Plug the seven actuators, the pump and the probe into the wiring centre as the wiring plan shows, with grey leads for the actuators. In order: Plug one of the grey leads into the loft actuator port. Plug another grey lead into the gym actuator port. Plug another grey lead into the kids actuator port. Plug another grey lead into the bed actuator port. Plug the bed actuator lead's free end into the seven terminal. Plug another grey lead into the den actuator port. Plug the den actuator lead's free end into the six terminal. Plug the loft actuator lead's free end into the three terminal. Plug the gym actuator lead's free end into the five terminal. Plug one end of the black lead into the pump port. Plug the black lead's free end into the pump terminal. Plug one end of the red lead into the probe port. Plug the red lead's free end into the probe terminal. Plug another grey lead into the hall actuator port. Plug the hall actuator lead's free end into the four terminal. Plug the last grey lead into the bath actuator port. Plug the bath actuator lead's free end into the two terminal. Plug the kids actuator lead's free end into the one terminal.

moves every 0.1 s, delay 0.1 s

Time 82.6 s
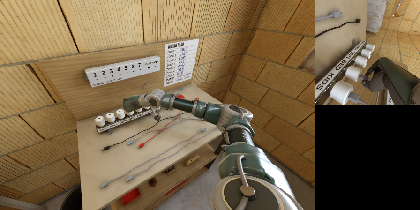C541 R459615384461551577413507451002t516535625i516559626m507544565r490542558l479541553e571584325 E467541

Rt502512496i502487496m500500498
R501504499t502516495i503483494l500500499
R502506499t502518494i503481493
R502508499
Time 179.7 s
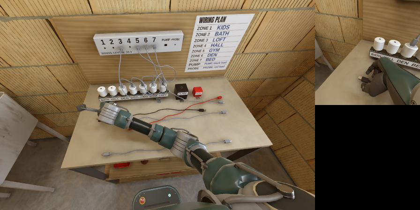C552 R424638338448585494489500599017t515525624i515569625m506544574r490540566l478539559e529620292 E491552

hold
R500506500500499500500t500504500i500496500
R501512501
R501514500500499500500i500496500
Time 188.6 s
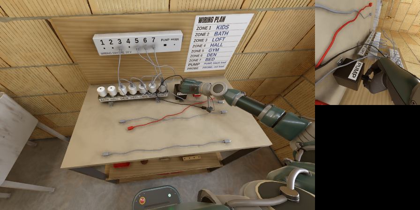C552 R539623381486548586401497486003t513536623i515562627m507545563r490543556l478542551e612580278 E491552

Rt500498500i500501500
Rt501494500i500505499m500500502r500499501l500499501
Rt501492501i500507499r500499502l501498504
Ri500505499m500499507r500498506
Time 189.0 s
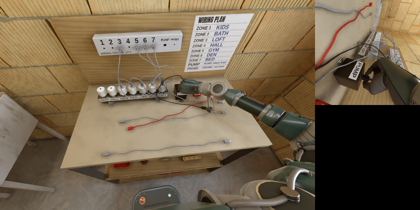C552 R539623381486548586401497486012t514529624i515567626m507545565r490542557l478541553e612580278 E491552

R498499498t501496501i500502500m500499504r500499504l501498506
R499495494t501497501i500501500m499499508r500498506l500500503
R501486485r500499505l500500503
R504479477499502501500
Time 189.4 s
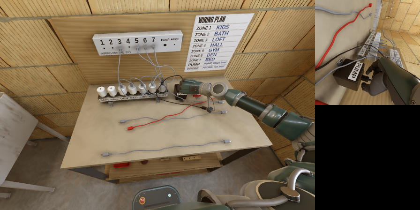C552 R539620377486548586401497486016t515525625i515570626m506543573r490540564l478540558e614578276 E491552

R506479474495505502500t500499500m500500502r500500502
R508485476491509504500r500500501l501500501
R508493483488512506500
R507499488487513506500
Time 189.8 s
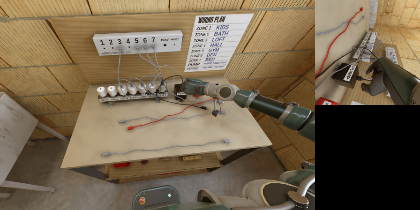C552 R543615369493557582400490498017t515524625i515570626m506543574r490540566l479540559e619566271 E491552

R506502490487513505500l500499501
R506503489488514505500
R505503488489515504500
R505503488490517502500
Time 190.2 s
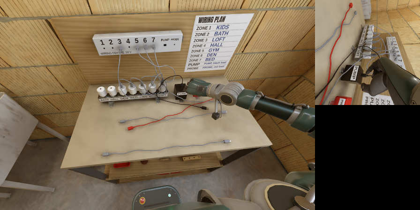C552 R547617364505571570404485522017t515524625i515570626m506543574r490540566l478539560e620564268 E491552

R505504488491518501500
R504505488493519500500
R503505489494519498500
R503505490495519498500
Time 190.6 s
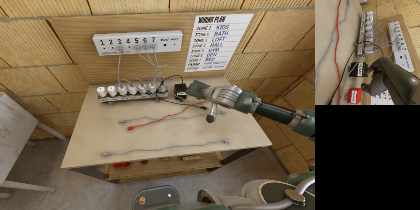C552 R549619360520577560411489545017t515524625i515570626m506543574r490540566l478539560e620566268 E491552

R504504492496520497500
R505503493497520497500
R505503495497519497500
R506503496498519497500
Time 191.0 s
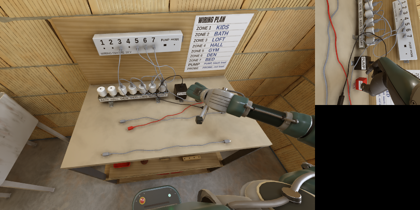C552 R553622357540579546430495571017t515524625i515570626m506543574r490540566l478539560e618571271 E491552

R507503497498520496500
R508503498499520496500
R508502499499519496500
R509502499499519496500
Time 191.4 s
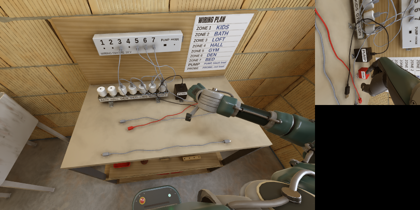C552 R557623356553578533449499586017t515524625i515570626m506543574r490540566l478539560e614578277 E491552

R509502500500520496500
R509502501500520496500
R509501501500519496500
R510501501500519496500
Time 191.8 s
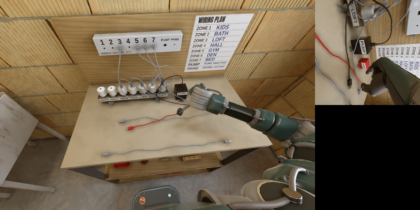C552 R561624356564575516475501597017t515524625i515570626m506543574r490540566l478539560e608584283 E491552

R510501501501520496500
R510501502501520496500
R510502502500519496500e485507514
R510505501500518496500e486506513
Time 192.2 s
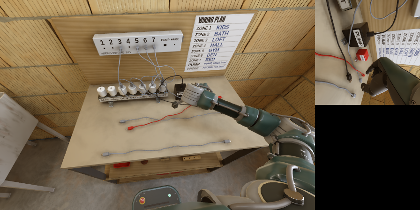C552 R567625357570571495507501600017t515524625i515570626m506543574r490540566l478539560e601589289 E491552

R508516501500515496500
R506527500500512497500
R503532499
R500529499
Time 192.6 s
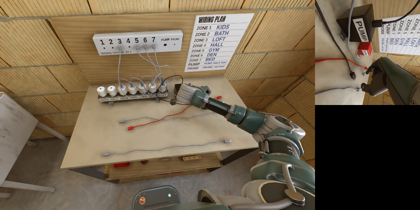C552 R570635356571569485521500598017t515524625i515570626m506543574r490540566l478539560e596593291 E491552

R499517498
R499505499
hold
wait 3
R500499499
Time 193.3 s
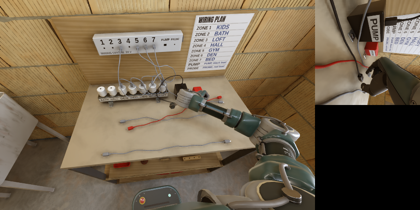C552 R570638357571569485521500598017t515524625i515570626m506543574r490540566l478539560e596595290 E491552

hold
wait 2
R501506500500502498500t501506500i500494500
R502512500499504496500
R501513500499503496500t500506500i500494500
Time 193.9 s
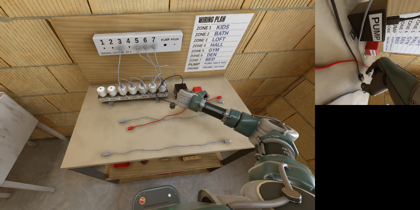C552 R570641357572567483523500597011t515528625i515566626m506543574r490540566l478539560e594596291 E491552

R499509500t500505500i500493500
R499504499t499505500i500494500
Rt500505500i501493500
Rt500505499i501492499
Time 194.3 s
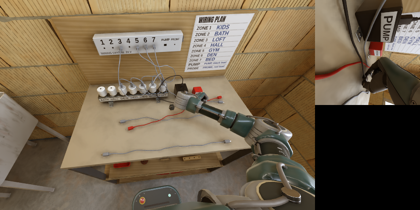C552 R570643357573566482524500597004t515534625i515561627m506543574r490540566l478539560e593597291 E491552

Rt500502500i501495499
Rt501508497i502489496m500500499r500500499l501500499
Rt502514495i503483494m500500497r500500497l501500497
R500498498t502518493i504480492
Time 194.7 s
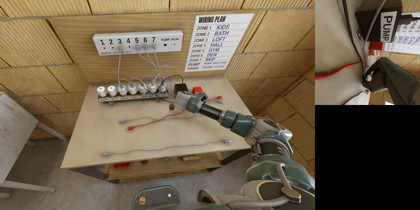C552 R570643357573566482524500597001t515535624i516559626m506543572r490540564l479539558e593597291 E491552

R500487498t501516494i503482493m500500497r500500497l501500497
R499473499m500500497r500500497l501501497
R496458500500498500500t501510497i501487496m500500497e507483506
R492451499500494500500t501506499i501492498m500500497r500500497l500500498e508480506
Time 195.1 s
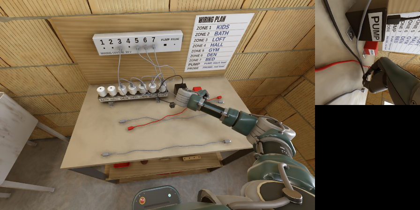C552 R570630357573566484522500598001t514535624i516559626m506544569r490540561l479540555e595594292 E491552

R486455500500488500500m500500497r500500497l500500498e508482504
R481465501500484500500m500500497r500501498l500501498e507486502
R479472502501482501500t502508498
R478474502501481501500
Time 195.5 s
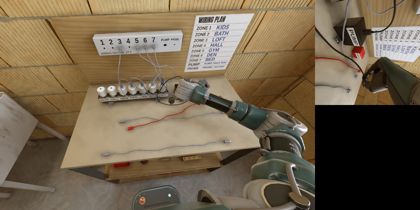C552 R563618359575566499502500600002t515534625i516558626m506544566r490541558l479540553e598588293 E491552

R479476501500480500500m500501499r499502499l500501500
R479476502500480500500
R479476502500481501500
R479476503501481501500
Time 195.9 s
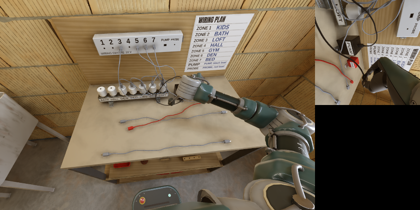C552 R553606361571567522471500596003t515534625i516558626m506545565r490542558l479541552e600583293 E491552

R479476504501481501500
R480477505500481501500
R480478506500481501500
R480478508501481501500t501509497
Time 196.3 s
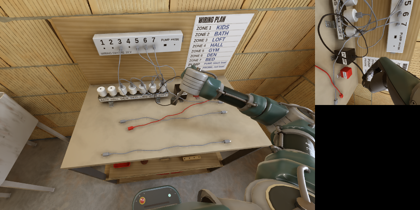C552 R545597364562567541446499584003t515534625i516558626m506545565r490542558l478541552e602579293 E491552

R481479509501481501500t501511497i502490497m500500499
R481479511500480501500t501512496i502489496r500501499l500500499e507486498
R481480512500480501500t501513496i502487495m500500498
R482480513501481501500t501514496i502486495r500501498
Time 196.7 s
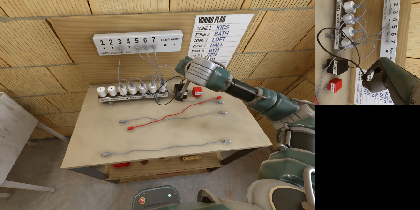C552 R536589370547568557424498565002t515535624i516558626m506545564r490543557l478541552e604574293 E491552

R482480513501481501500t502516495i503484494
R482479513501480500500
R482479512501480500500
R483478511501481501500t502515495
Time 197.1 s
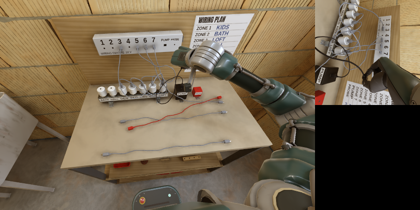C552 R530581376532567567411497545002t515535624i517558626m506545563r490543556l478541551e604571294 E491552

R483477510500481501500
R483476509500480501500
R483475508500480501500
R483475508501481501500
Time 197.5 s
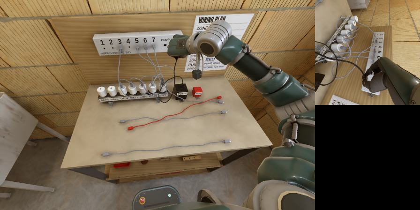C552 R522572380511567573402496518002t515535624i517558626m506545563r490543556l478541551e602568298 E491552

R483476510501481501500
R484480514500482501500
R487491522500487500500
R489502529501492500500
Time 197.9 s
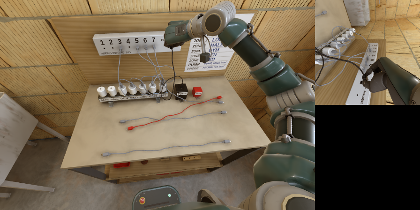C552 R516564387493567574400495495002t515535624i517558626m506545563r490543556l478541551e595566304 E491552

R492508529
R495509524t503511496i500489496l500501499
R498506513t503507498i500493498
Rm500500501r500499501l501500501
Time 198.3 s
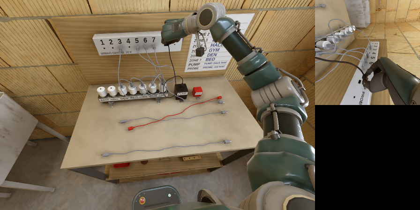C552 R514568398491567574400495492002t516534624i516559626m506545563r490543556l478542551e589567308 E491552

R499499498500500500500
R499499498t501508498m500500502
hold
hold
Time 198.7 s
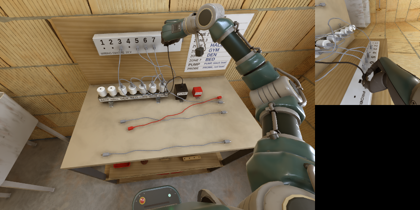C552 R514568398490567574400495492002t517535625i516559626m506545565r490542557l479542552e588567309 E491552

hold
R498506500499498498500
R498512503497496496500
R497515504496496496500
R497513504497496496500t500507498i501491497r500500501l500499501
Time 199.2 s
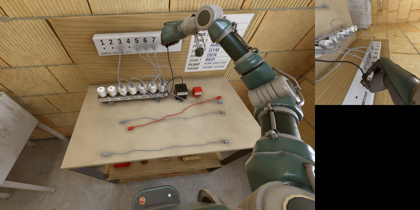C552 R513572399490570571401499488002t517535625i516559626m506545565r490542557l479542552e586568310 E491552

R497508503
R498503503
R499500503
R499499505
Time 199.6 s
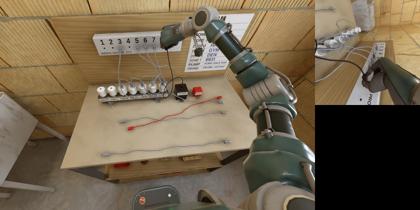C552 R513574401490571570401501486003t516534625i516559626m506545565r490542558l478541553e584568311 E491552

R498499507
R498500507e494495505
R499500505t499509498
Rt498510497i501491497m500500499r500500499l500501499
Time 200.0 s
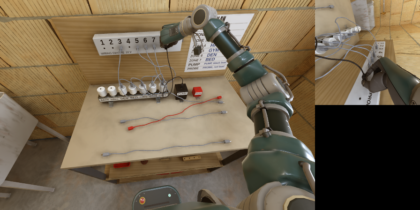C552 R512574404490571570401501485002t518534625i516558626m506545565r490542558l478541553e582566313 E491552

Rt498512496i501489496
Rt498513496i502487496m500500498r500501498
R500500502t499516494i503483494m500500499
R500500504t501524490i505475489
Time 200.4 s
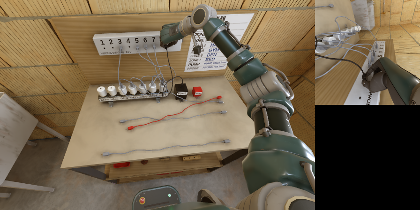C552 R513574404490571570401500485002t517535624i516559626m506545564r490543557l478542552e582566313 E491552

R500501508t501527488i505473487
R501501511i505472487l501500499
R502502514t499525489
Rm500500499
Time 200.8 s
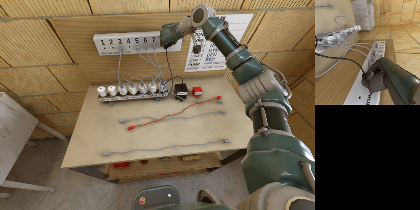C552 R513574407490571570401500485000t519537624i517559626m506545563r490543556l478542551e580566316 E491552

R501503509500501500500t500525489
hold
hold
R500502504t499513496i501485495
R499500500t499500500i500499500
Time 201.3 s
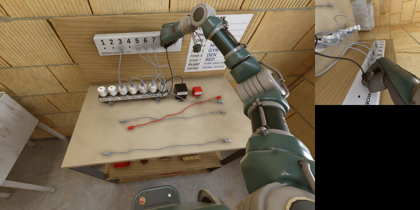C552 R513574407490571569401500485001t519536624i517559626m507545563r490543556l478542551e580566316 E491552

R499500500t500499500i500501500
Rt500499500i500502500
Rt500499500i500502500
Rt500498500i500503500
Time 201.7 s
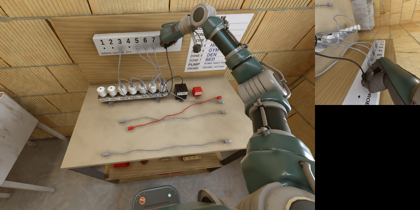C552 R512574406490571569401500485004t519534624i517561626m507545563r490543556l478542551e580566314 E491552

Rt498494500i499506500m500499504r500498503l500500502
Rt496493500i498507499m500499506r500497504l500499503
Rt495492500m500500507r500498507l501498506
R500497496t494491500i497507499m500500506
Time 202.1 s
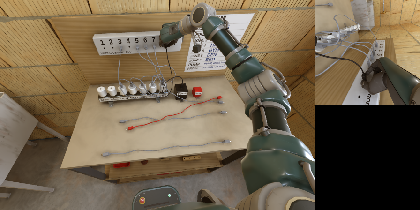C552 R512574406490571569401500485010t518530624i516566625m507544569r490540562l479540555e580566314 E491552

R502490486t493488500i497509500m500500505r500500504l500500503
R502483473499501500500t494489500i499504500m500499504r500500502l500500502
R499482460496504502500t499498501i500500501m500500502r500500502l500500502
R494486454493507504500t502503501m500500501r500500502
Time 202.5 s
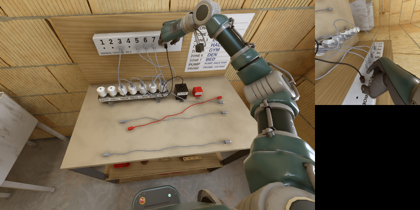C552 R513568394491573567401498490023t512520624i514571625m507543573r490540565l479540558e586565310 E491552

R490494455490510506500t503505500
R487499458488512507500l500499501
R486502460487513508500t501502500e512498491
R486505461487513508500
